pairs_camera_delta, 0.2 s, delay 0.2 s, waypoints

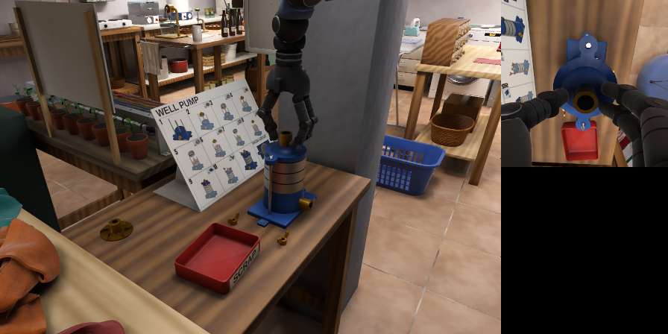R 88 -78 897, 0 89 46, 81 26 -52, 44, tips 0 -34 177, 15 33 178, -15 32 178. Base. Camera 554, -1 -89 -46

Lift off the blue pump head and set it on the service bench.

position x=+0 y=-1 z=-1 rotation rx=-0.3 ry=-0.5 rz=-0.1 grip=-36 thumb thumb_x=+0 thumb_y=+17 thumb_z=+0 index index_x=+0 index_y=-18 index_z=+0 middle middle_x=+0 middle_y=-17 middle_z=+0 | base forward=+0 left=+0 turn_left=+0.0
